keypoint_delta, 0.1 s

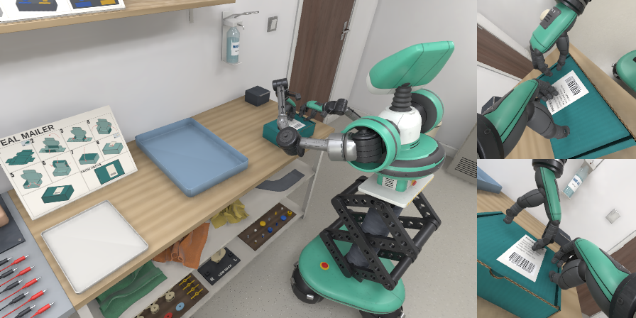R 389 767 1395, -30 90 32, -64 -44 63, 15, tips 15 33 124, 21 63 125, 4 63 125, -13 64 121, -27 65 109. L 288 764 1351, -12 99 -11, -72 -16 -67, 72, tips 15 -3 124, 21 -90 125, 3 -90 126, -13 -91 121, -28 -92 108. Base. Camera 1643, 3 61 79, 100 -5 0

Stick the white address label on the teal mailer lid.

R499503501503503497497499503t500497501m500500500r500500500l500500500 L499507502495496492501501498t500500500i500500500m500495501r500500500l500500500
